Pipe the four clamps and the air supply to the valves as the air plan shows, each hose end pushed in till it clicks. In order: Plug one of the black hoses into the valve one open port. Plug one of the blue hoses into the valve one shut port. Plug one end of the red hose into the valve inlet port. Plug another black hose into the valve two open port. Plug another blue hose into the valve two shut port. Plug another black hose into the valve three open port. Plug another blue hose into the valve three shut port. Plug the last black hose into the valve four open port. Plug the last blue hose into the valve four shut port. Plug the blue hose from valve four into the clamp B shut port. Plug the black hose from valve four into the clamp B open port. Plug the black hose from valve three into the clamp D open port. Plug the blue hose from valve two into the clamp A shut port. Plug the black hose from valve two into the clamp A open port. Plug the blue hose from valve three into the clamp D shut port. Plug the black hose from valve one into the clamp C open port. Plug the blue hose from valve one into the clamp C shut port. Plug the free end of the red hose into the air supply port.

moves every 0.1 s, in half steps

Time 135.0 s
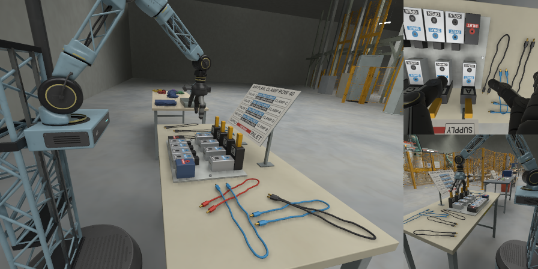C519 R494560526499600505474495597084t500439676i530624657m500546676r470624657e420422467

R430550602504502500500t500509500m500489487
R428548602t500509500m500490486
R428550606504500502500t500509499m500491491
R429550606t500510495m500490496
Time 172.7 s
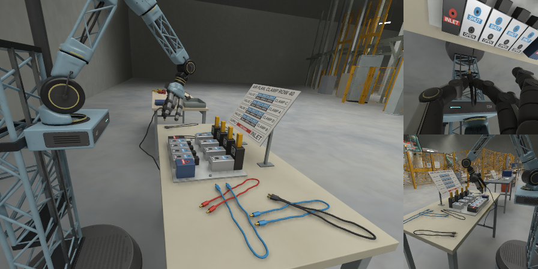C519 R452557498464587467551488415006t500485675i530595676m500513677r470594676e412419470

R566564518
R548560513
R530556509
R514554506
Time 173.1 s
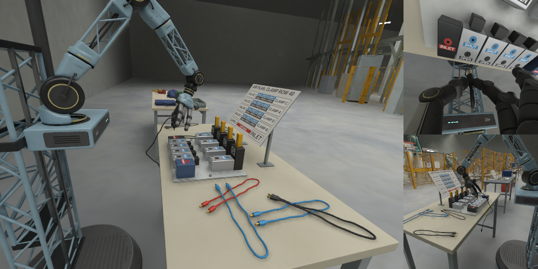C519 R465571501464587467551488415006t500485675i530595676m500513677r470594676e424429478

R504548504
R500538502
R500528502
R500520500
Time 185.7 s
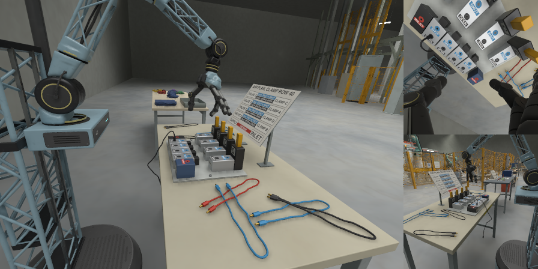C519 R502543467483597481588507452092t500436676i530625657m500551678r470624657e418417451

R559498387514470494500t500509500m500488490
R556514395514470492500t500510500m500489486e513500446
R550532401512470490500t500509500m500490487
R546556409510468490500t500509497m500491492
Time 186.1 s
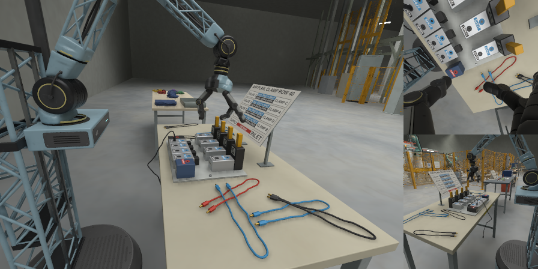C519 R514546444491599488597506474066t500447676i530625657m500535663r470624657e422418440

R542576419510468490500t500510492m500490497
R540590423510470490500t500511487m500490499
R538596423510470488500t500511485m500489500
R538598425510468486500t500510489m500495500
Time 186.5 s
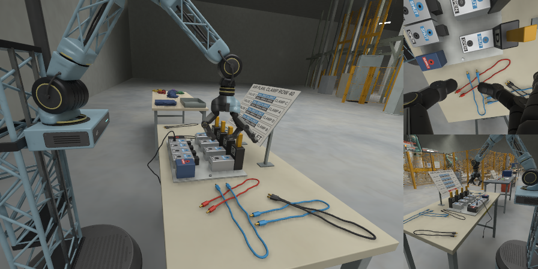C519 R524566425501600496600499502036t500463661i530625657m500522660r470624657e432424430

R536596429510470486500t500509494m500496500
R534588435508472488500t500507499
R529576445506476490500t500506501
R521554463504484490500t500505501
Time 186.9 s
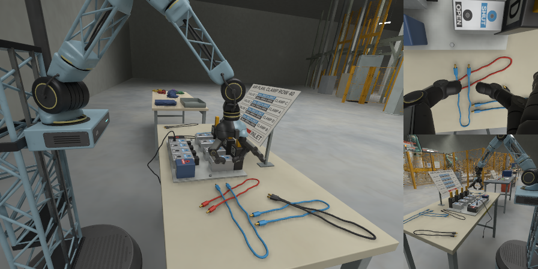C519 R531582412507600501598493520026t500470658i530625657m500520660r470624657e443433417

R513534478504490492500t500506500
R506516490t500505500
Rt500505500
Rt500503498i500498502m500494497r500498502
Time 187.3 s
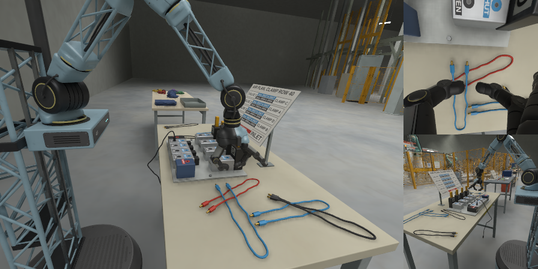C519 R533587409511599503596489524020t500477658i530625657m500519660r470624657e445435412

Rt500501500i500501500m500499500r500501500
Rt500501499i500500501m500498499r500501500
Rt500501501i500500499m500503502
R500508502498500502500
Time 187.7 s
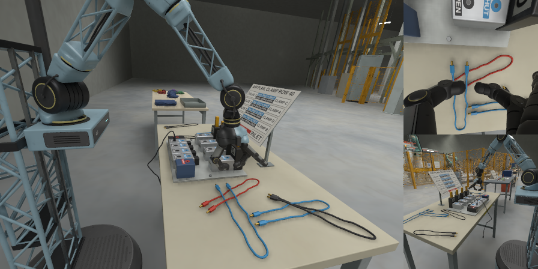C519 R533587409511599503596489524017t500478658i530623658m500518660r470624658e445435412

R500522502498500506500i500501499m500502501
R502544502498500510500
R504566502496500514500r500502498
R504570502496500516500
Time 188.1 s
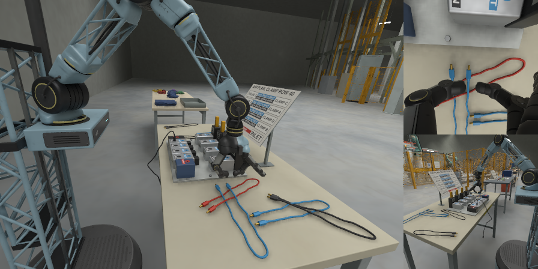C519 R533598410502600501597498524018t500478658i530625657m500519660r470623659e452442414

R502554504496500512500
R500530502496502508500
R498512500
R500502500500500500500r500503497
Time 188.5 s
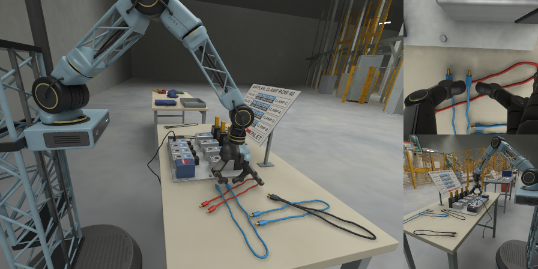C519 R533604410496600499597504523018t500479658i530624657m500519660r470623659e459448416

hold
hold
hold
R500502500
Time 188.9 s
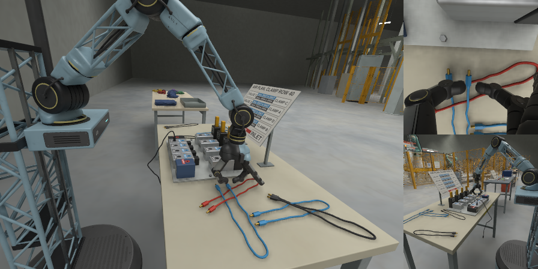C519 R533604410497600500597503523018t500479658i530624657m500519660r470622659e459448415

R500504500
R502508500
R504508498
R504508498
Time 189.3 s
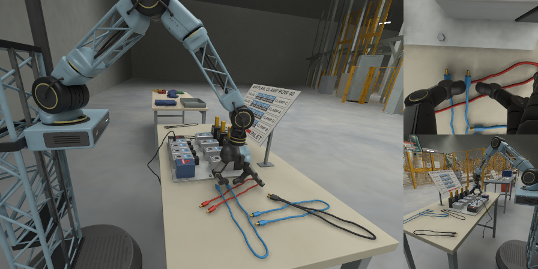C519 R534605410497600500597503523018t500479658i530624657m500519660r470622659e460449415

R504510498
R504510500
R504510500
R502508500500502500500
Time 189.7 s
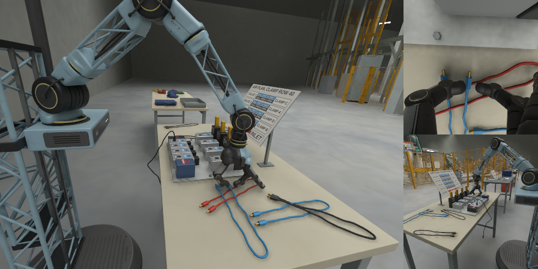C519 R534608410497600500597503523018t500479658i530624657m500519660r470622659e461451415

R500508498
R500510500
R500510500
R500510500
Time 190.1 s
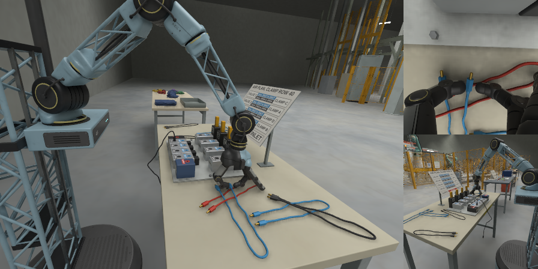C519 R535609410497600500597503523017t500479658i530624657m500519660r470622659e462452415

R500510500
R498498500m500501501
hold
hold
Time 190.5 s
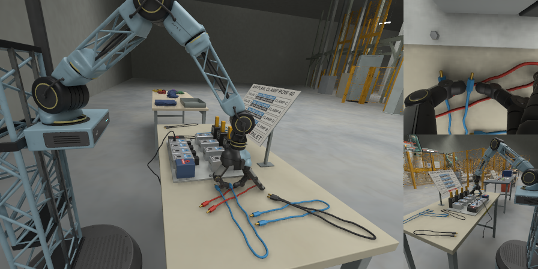C519 R534609410497600500597503523018t500479658i530624657m500519660r470622659e462452415

hold
hold
hold
R504500500
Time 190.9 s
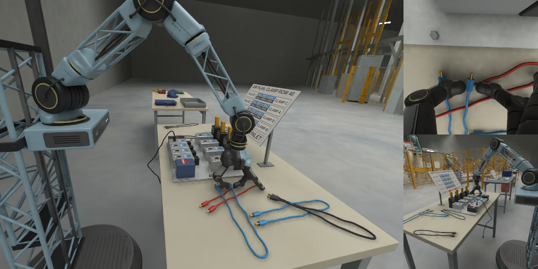C519 R534609410497600500597503523018t500479658i530624657m500519660r470622659e462452415

R510500502
R520500504
R528500505
R534500507m500501501
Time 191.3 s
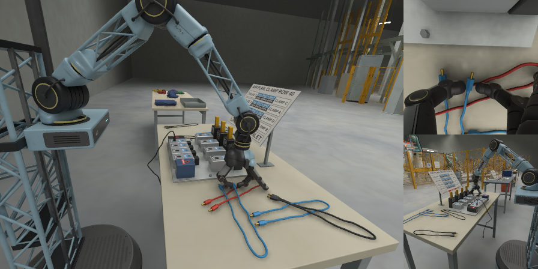C519 R539609410497600500597503523017t500479658i530624657m500519660r470622659e464454415

R532500507500500498500
R516500504502500492500
R498500498502500488500
R492498496502500490500m500502501
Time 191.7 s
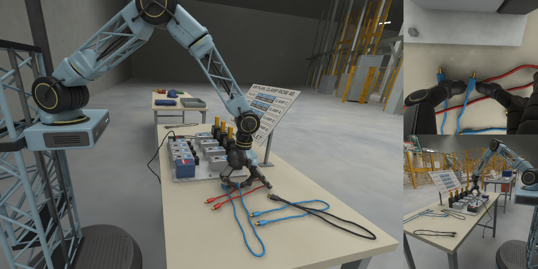C519 R542609411502600500597498523018t500479658i530624657m500520661r470622659e464454415

Rm500501500
hold
Rm500499499
hold
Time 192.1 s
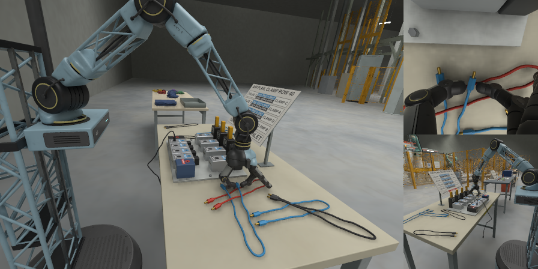C519 R542609411503600501597497523018t500479658i530624657m500520660r470622659e463454414

R500500500t500499500
R500500500500500504500
R502502500498502512500
R500502498
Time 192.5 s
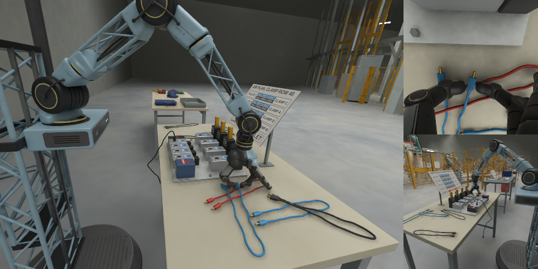C519 R542609410498600500598502522018t500478658i530624657m500519660r470622659e464455415

R494500498500500496500
R490496498502500490500
R492498500
hold
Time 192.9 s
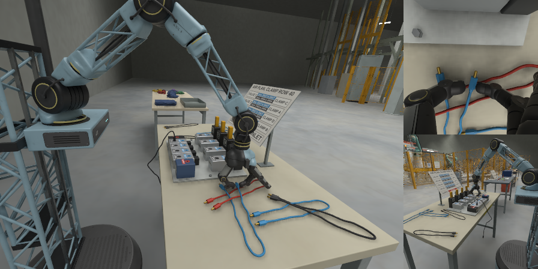C519 R541609410502600501598498522018t500478658i530624657m500519660r470622659e463453414

hold
Rt500501500
hold
hold
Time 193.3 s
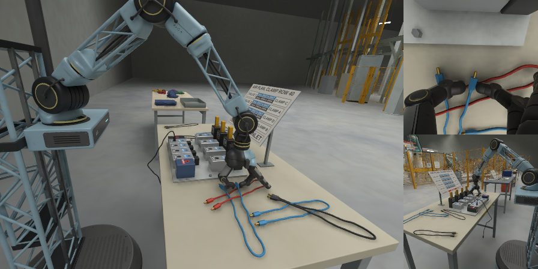C519 R541609410502600501598498522018t500479658i530624657m500519660r470622659e463453414

hold
hold
R502502500500502498500
R502506502500506496500t500499500
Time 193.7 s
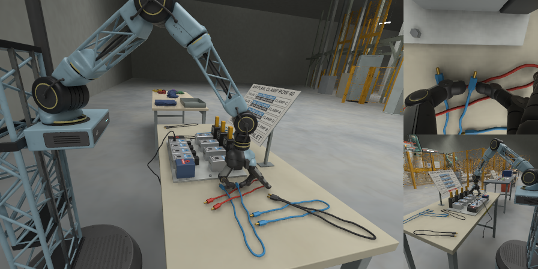C519 R541609410503600501598497521017t500479658i530624657m500519660r470622659e463453414

R500508504500510494500
R500508504502510494500
R500500500500498500500m500501501
Rm500502502
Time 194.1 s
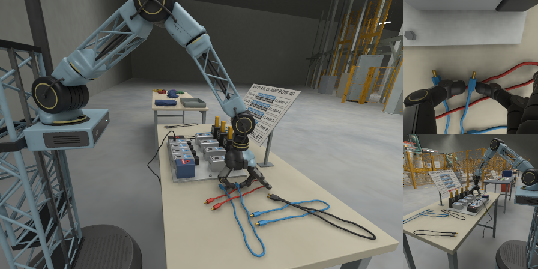C519 R541610410505600501598495518018t500478658i530624657m500519659r470622659e462453415

hold
hold
hold
Rm500501502
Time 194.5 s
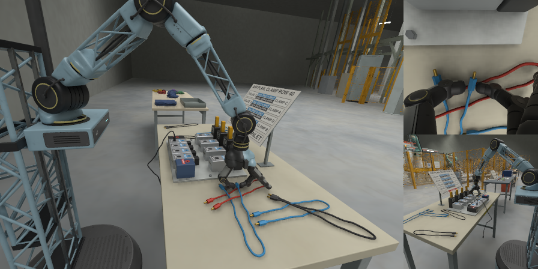C519 R541610410505600501598495518018t500478658i530624657m500519659r470622659e463453415

Rm500502502
Rt500501500m500500502r500502498
Rt500505500m500496501
Rm500495500
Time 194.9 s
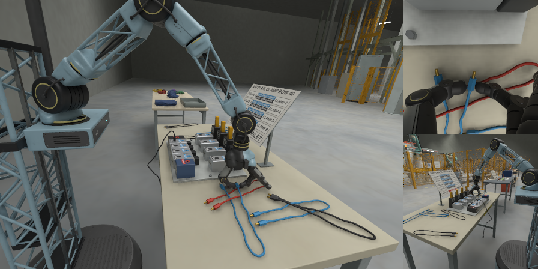C519 R541610411505600501598495518014t500480658i530624657m500517660r470621660e463453415

Rt500505500m500495500r500503497
Rt500501499m500497499
Rt500509494i500496504m500484491r500501499
Rt500516490i500493506m500473483r500497502
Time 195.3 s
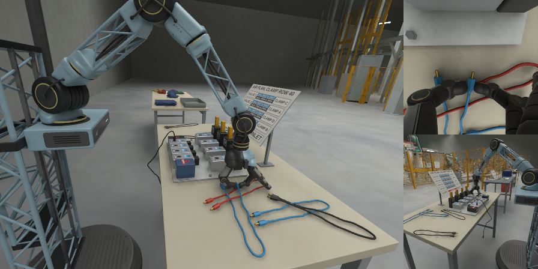C519 R541610411505600501598495518010t500482657i530624657m500515659r470621661e463453415

Rt500519488i500493506m500470479r500494505
Ri500492506m500472481r500493505
Rt500515491i500492506m500475484r500496503
Rt500516490i500492506r500497502
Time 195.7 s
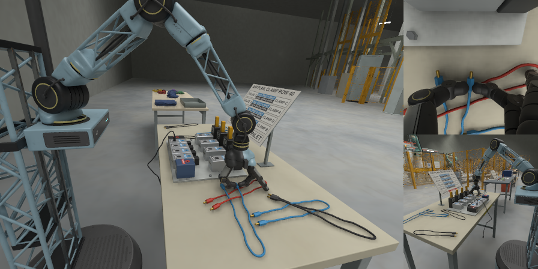C519 R541610411505600501598495518005t500484657i530613666m500512658r470612668e463453415

Ri500492505m500474483r500495503
Rt500517489i500492505m500473481r500496502
Rt500519488i500492505m500471480r500495503
Ri500492505m500471479r500494504
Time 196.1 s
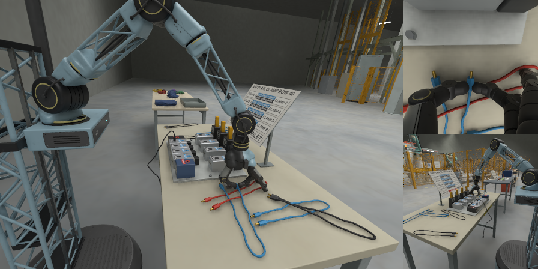C519 R541610411505600501598495518004t500485657i530606671m500512659r470607670e463453415

Rt500520488m500470479r500493504
R498498500
R498492500
R500478500500498502500t500520487m500469477r500496502
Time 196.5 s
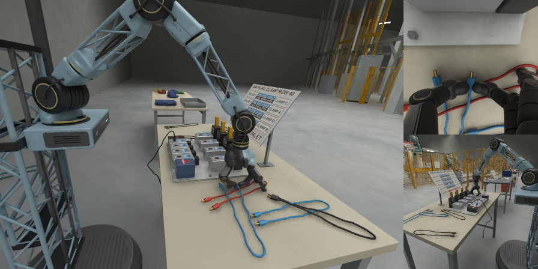C519 R541609411506600501598494518004t500485658i530602673m500513660r470602673e462452415

R506460500500492500500m500468477r500496502
R512436498502484494500
R518416498502476490500t500520486i500499500r500497501
R522398497502468488500
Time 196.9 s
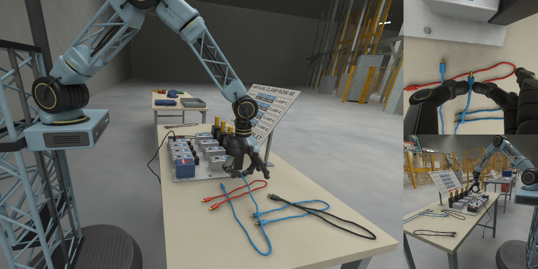C519 R544593410510599503594489532004t500485658i530599675m500512661r470597675e456445412

R530384497500460484500i500498500r500497501
R534376497498454482500i500497501
R534372497498452480500i500496502m500468476r500498501
R536370499495452478500
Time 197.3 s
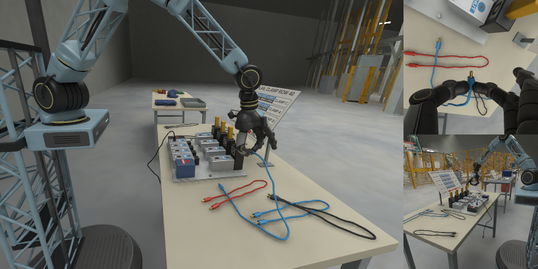C519 R551566410523597506575478562004t500485658i530596676m500512661r470595676e443434406

R536370497493454478500
R536370497493454478500
R536372497491454476500
R540372495489454476500
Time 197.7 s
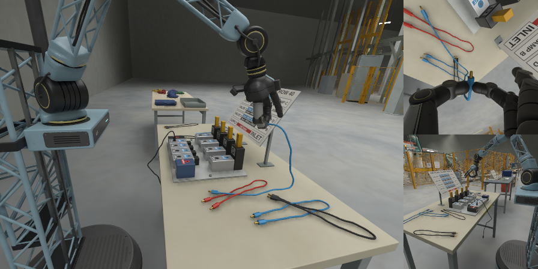C519 R559541410535593510549473583004t500485658i530595677m500512661r470594676e430427402

R542376497487454476500
R552380497487454474500
R558384495487456472500
R566390494485458472500
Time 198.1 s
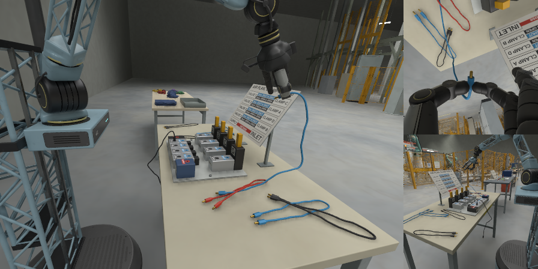C519 R571512409549586515508478597004t500485658i530595677m500512661r470594677e425425397

R570398496483458470500
R560418493483462472500
R538442489485468476500
R506474486490476482500
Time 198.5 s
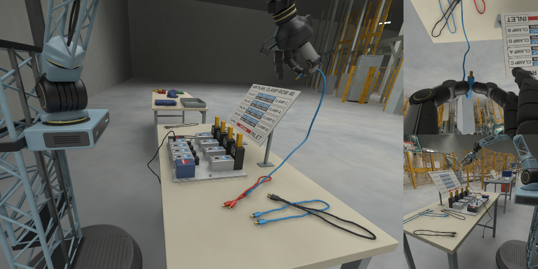C519 R582496407558579520479491597004t500485658i530595677m500512661r470594677e427428391

R474504485492484488500
R441536479494492496500
R415558476498496502500
R401574476500498504500
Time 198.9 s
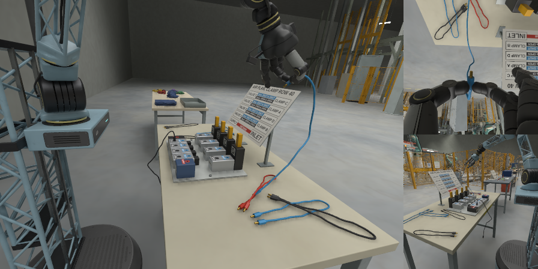C519 R568505402559578520473495596004t500485658i530595677m500512661r470594677e417424387

R395580474498500506500
R393582475498500508500
R395580477498500508500
R395582475498500508500
